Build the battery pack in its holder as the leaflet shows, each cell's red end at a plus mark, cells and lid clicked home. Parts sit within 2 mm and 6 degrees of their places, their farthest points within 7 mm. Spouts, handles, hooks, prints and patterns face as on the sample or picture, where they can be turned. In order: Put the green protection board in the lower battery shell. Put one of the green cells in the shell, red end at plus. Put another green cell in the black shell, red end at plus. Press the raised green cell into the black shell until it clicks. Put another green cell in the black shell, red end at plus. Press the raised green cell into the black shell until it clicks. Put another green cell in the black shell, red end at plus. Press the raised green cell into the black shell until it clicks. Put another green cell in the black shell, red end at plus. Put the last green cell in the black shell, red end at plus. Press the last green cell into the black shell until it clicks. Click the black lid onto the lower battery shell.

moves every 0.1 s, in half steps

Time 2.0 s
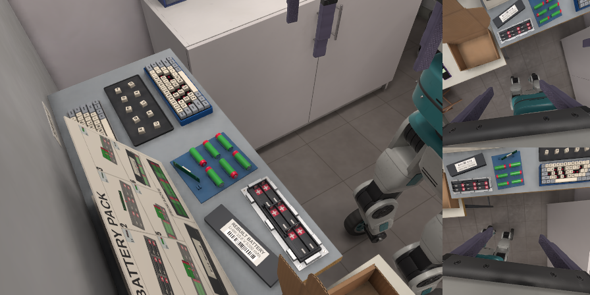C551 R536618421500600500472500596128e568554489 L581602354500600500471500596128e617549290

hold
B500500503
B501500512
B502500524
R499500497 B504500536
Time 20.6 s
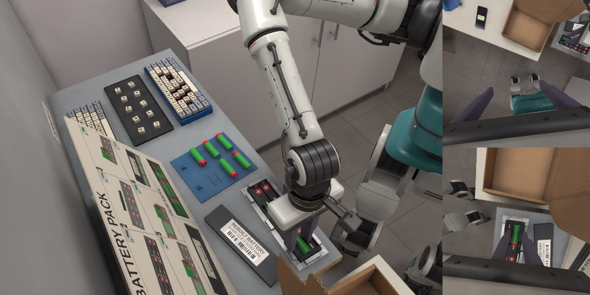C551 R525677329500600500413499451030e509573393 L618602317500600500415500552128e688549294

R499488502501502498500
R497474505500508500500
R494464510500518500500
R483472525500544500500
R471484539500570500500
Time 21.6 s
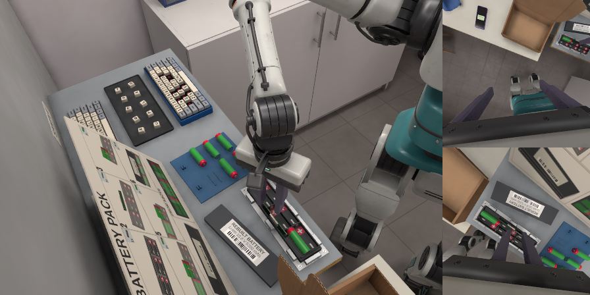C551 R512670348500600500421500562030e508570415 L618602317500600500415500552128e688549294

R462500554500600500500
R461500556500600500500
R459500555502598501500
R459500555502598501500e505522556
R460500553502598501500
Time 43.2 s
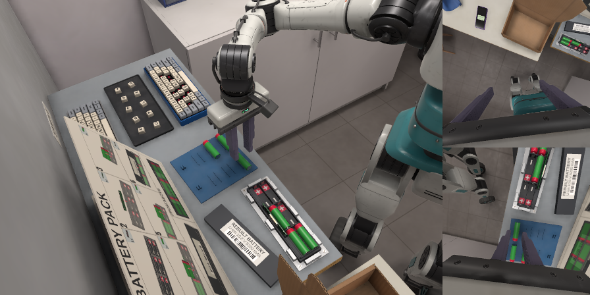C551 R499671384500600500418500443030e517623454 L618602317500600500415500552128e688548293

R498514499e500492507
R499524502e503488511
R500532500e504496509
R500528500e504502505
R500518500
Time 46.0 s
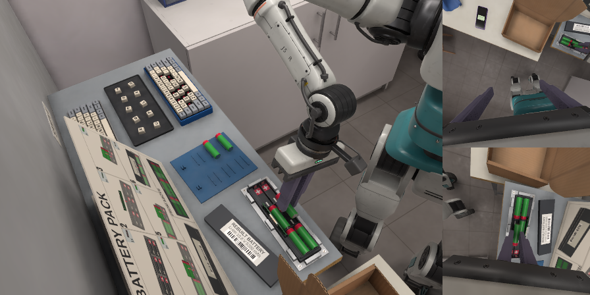C551 R522671347477597488416474452015e507571415 L618602317500600500415500552128e688548294

R506502490
hold
hold
hold
hold
R498504499
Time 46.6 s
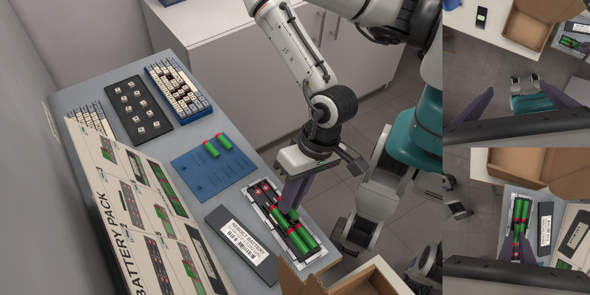C551 R522671346477597487416474452015e507571414 L618602317500600500415500552128e688548294

R498510499
R500518500
R500524500
R500520500
R500512500
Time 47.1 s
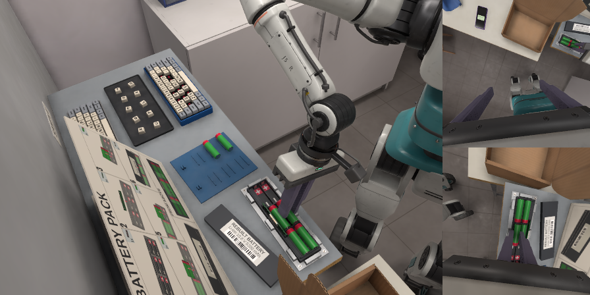C551 R522676346477597487416474452015e506572411 L618602317500600500415500552128e688548294

hold
hold
hold
hold
R500502500501500498510
hold
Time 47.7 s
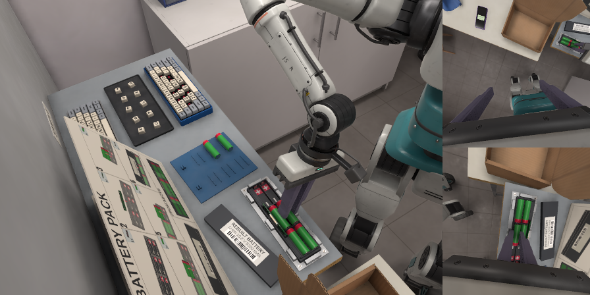C551 R522676346477597487416474452015e506573411 L618602317500600500415500552128e688548294

hold
hold
R497500501
R497494501
R498488499
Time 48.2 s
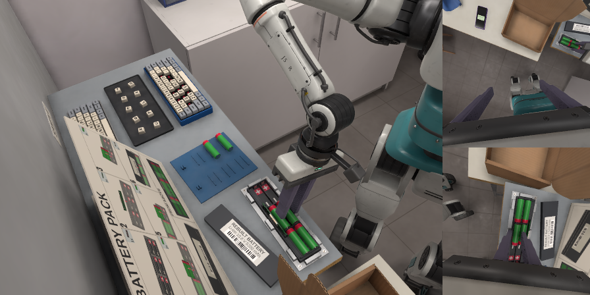C551 R522676346478597487416474452025e506572412 L618602317500600500415500552128e688548294

R498480499503500495500e500500512
R497476498507500488500e501500514
R491484495512500479500e500504504
R490494494516500472488e497510494
R492502493514500476500
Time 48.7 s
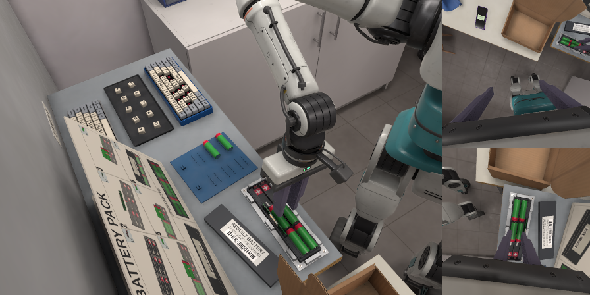C551 R520671345493600496413492451025e506573414 L618602317500600500415500552128e688548294

R494502494509500484500
R498508499504500493500
R500516500
R500524500
R500524500
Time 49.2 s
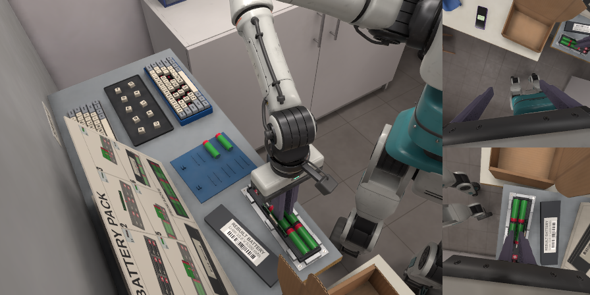C551 R519674344500600500413500451013e505575411 L618602317500600500415500552128e688548294

R499520502
R501518503
hold
hold
R501512503
R500504504501500498517
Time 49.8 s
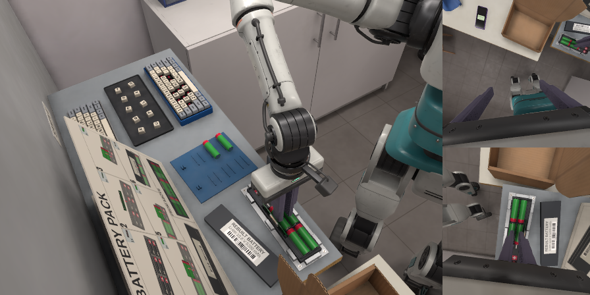C551 R519675344500600500413500451013e505575410 L618603317500600500415500552128e688548294

R495488509
R488472516
R473470535499498502500
R456482553
R444492565500498500500
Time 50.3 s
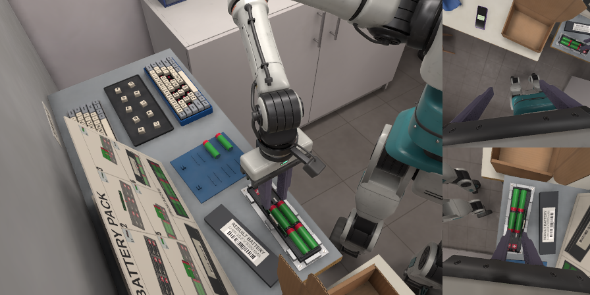C551 R513670352500600499414500450030e505577423 L618602317500600500415500552128e688549294

R442498573502496501500
R441500574502496501500
R439500573502496501500
R439500573502496501500
R439502573502496501500
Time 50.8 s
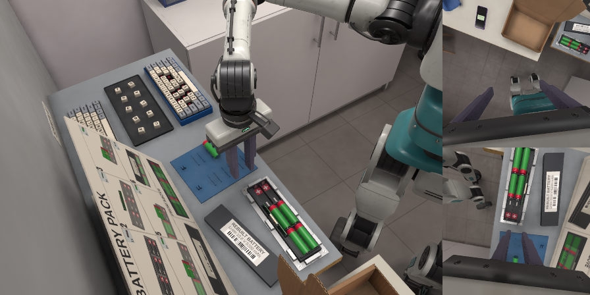C551 R497669372500600499416500446030e509599447 L618602317500600500415500552128e688549293

R438502575502496501500e530602545
R438502575
R442504573503498502500
R450504563
R465504544503498502500
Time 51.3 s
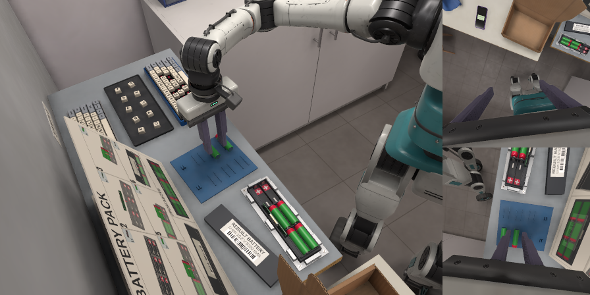C551 R482670391501600499417500444030e517621456 L618602317500600500415500552128e688549294

R482502524
R491500508
hold
hold
hold
hold
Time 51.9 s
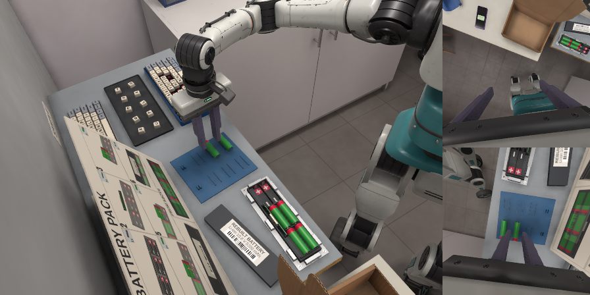C551 R479671394500600500417500444030e517622456 L618602317500600500415500552128e688549294

hold
R503500499
hold
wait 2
R500504500
R500512500
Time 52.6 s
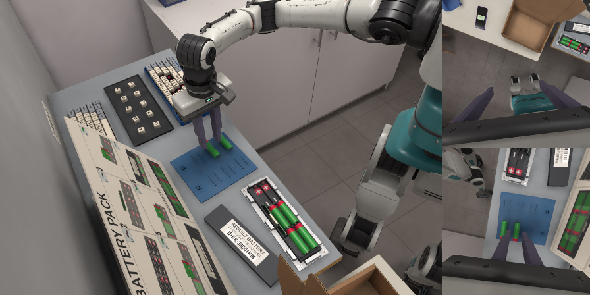C551 R480671394500600500417500444030e517622456 L618602317500600500415500552128e688549294

R500526500
R498534499
R500528500
R500518500
hold
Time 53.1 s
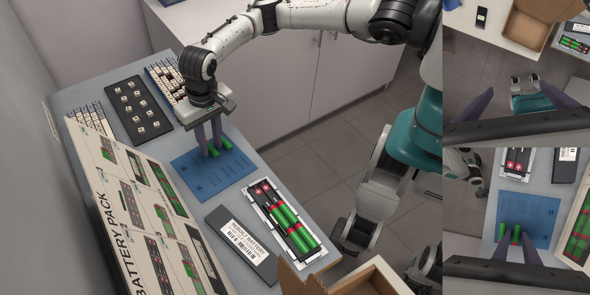C551 R479678394500600500417500444030e518624457 L618602317500600500415500552128e688549294

hold
R500500500500500500480
hold
hold
hold
hold
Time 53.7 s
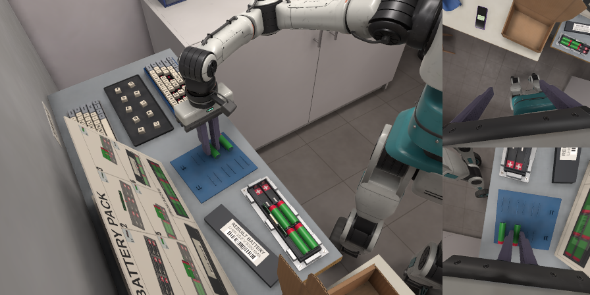C551 R479678394500600500417500444016e518624457 L618602317500600500415500552128e688549294

hold
R500498500
R500494500
R501486498
R506470494
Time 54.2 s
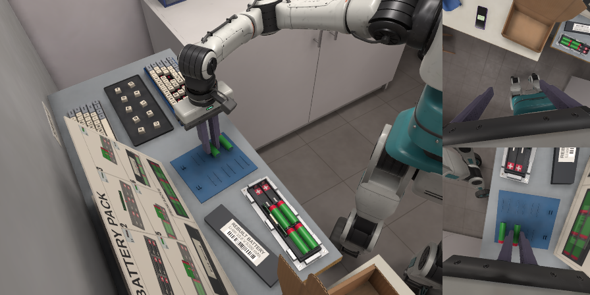C551 R480676394500600500417500444015e518623457 L618602317500600500415500552128e688549294

R513460485
R531466462500502500500
R548478440500504500500
R559488426498506499500
R565496420498506499500
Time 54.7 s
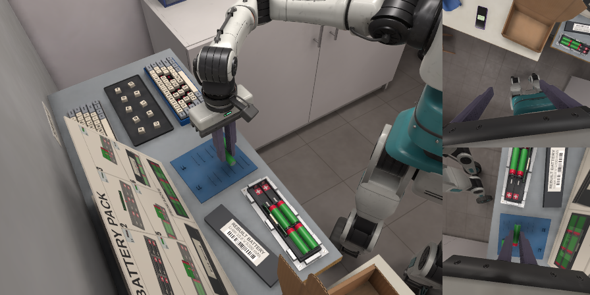C551 R491669379499600501416500446015e512613452 L618602317500600500415500552128e688549294

R568500419498506499500
R569504420498506499500e474374429
R565508424497506498500e483400426
R558512432497504498500e489428422
R539510453
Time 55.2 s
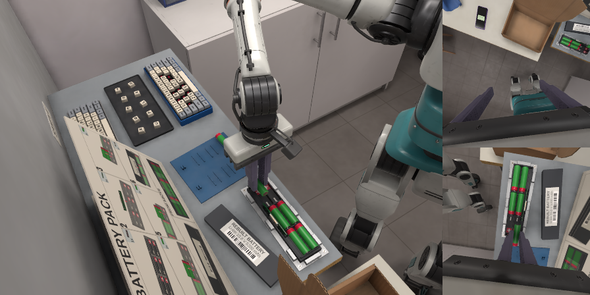C551 R508671360499600501413500450015e506582433 L618603317500600500415500552128e688548294

R522506474
R509502489
R502502497498502499500
hold
R498500499
hold
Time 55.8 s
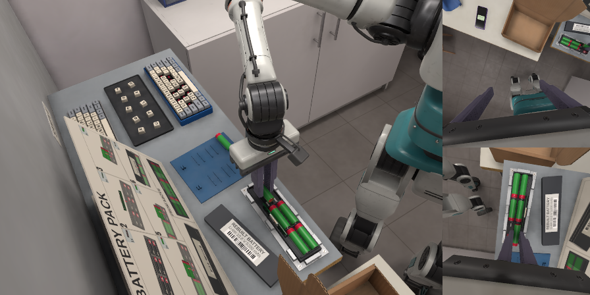C551 R510672358500600500413500451015e506580429 L618602317500600500415500552128e688549294

hold
R498504499
R498510499
R499522502
R499530502
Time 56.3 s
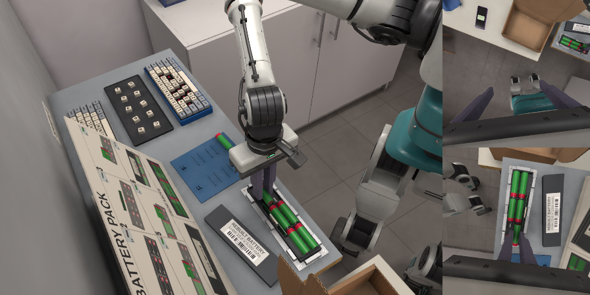C551 R510675358500600500413500451016e505581428 L618602317500600500415500552128e688549294

R500524500
R499516502
hold
hold
R499504502
R499502502501498498515
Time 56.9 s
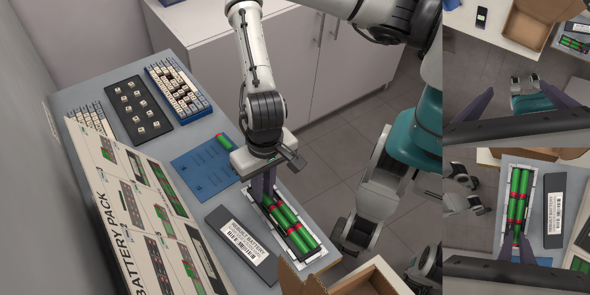C551 R510677358500600500413500451015e505581427 L618602317500600500415500552128e688549294

R499500502
R500500500500500500500
hold
R500500500
R500494500
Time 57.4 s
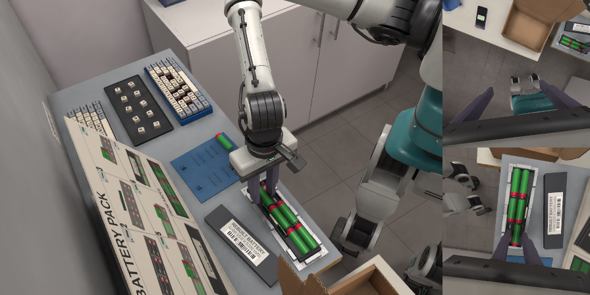C551 R510677358500600500413500451030e505581427 L618602317500600500415500552128e688549294

R499488502
R498476508
R491466520
R477470544500498500500
R464482567500494500500
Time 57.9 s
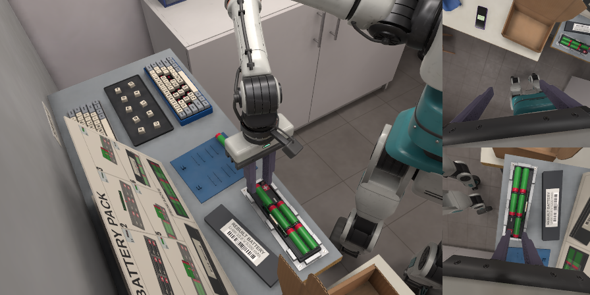C551 R507670363500600499413500450030e507585436 L618602317500600500415500552128e688549294

R457494579502494501500
R456500583502494501500e533654575
R454502587502494501500e544642556
R451504597503496502500e553606549
R453506593504496500500e545554542
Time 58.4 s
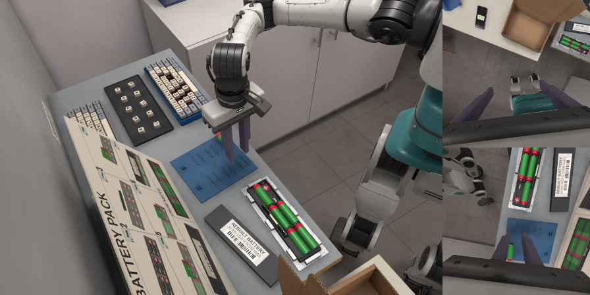C551 R495670386500600498416499445030e517622456 L618603317500600500415500552128e688549293

R455506585504496500500e538514543
R467504562503496502500e526500531
R481502533e512494516
R492502514e503492506
Re501494503
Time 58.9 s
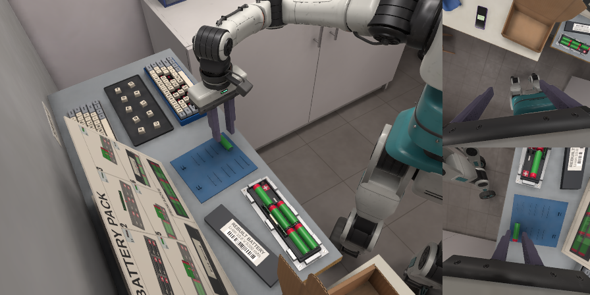C551 R488671400500600500418500443030e523623463 L618602317500600500415500552128e688548294

R497500501
hold
hold
hold
R500504500
R500512500
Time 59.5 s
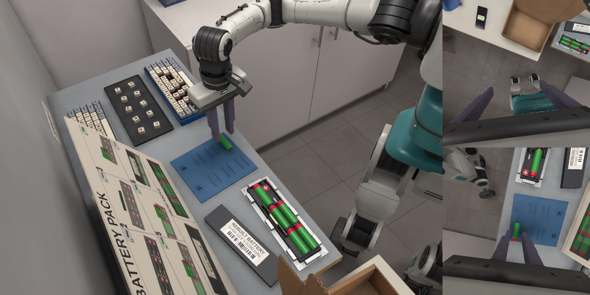C551 R488671400500600500418500443030e523623463 L618602317500600500415500552128e688548293

R500526500
R500534500
R500528500
R502516501
R500508500
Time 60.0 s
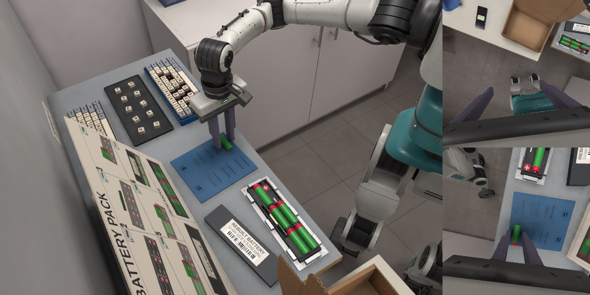C551 R488678400500600500418500443030e525624464 L618602317500600500415500552128e688548293

R500502500
hold
R500500500500500500480
hold
hold
hold
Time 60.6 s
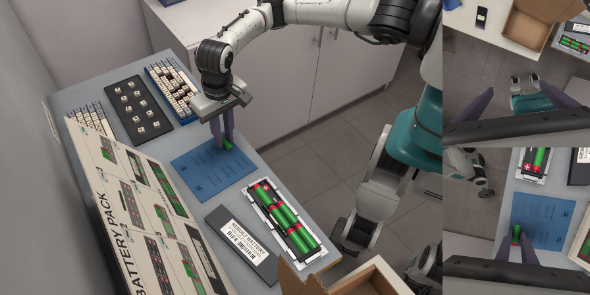C551 R488678400500600500418500443016e525624464 L618602317500600500415500552128e688548293

hold
hold
R500498500
R500494500
R501486498
R507470492499500502500
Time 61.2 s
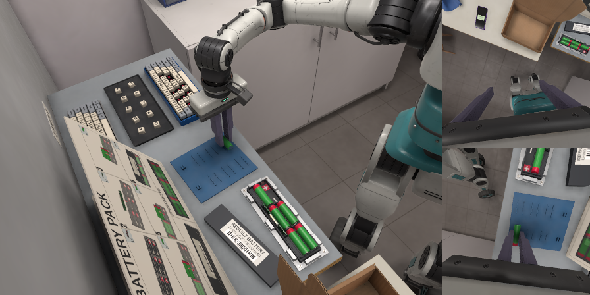C551 R488676400500600500418500443015e524624463 L618602317500600500415500552128e688548293

R513460482498500503500
R527466460497502505500
R541478436493504508500
R552490422491506511500
R557496413490506513500
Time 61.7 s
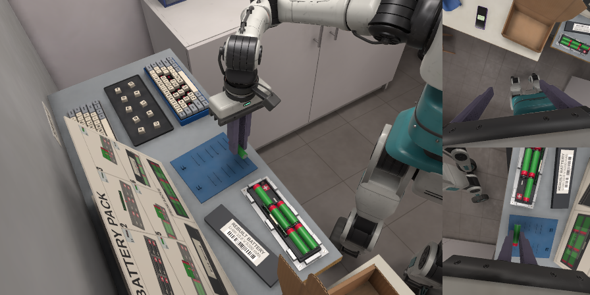C551 R498669384491599496416490447015e520620460 L618602317500600500415500552128e688548293

R559500409489506515500
R558504411489504515500
R556508419489504512500
R549510427491504508500e460408429
R533510450493502505500e477438440
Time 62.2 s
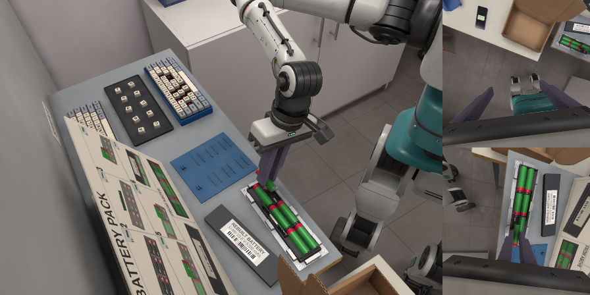C551 R513671362478597489416475451015e507597443 L618602317500600500415500552128e688548294

R520508473
R506502490497500501500
R501500498
hold
hold
R500504500
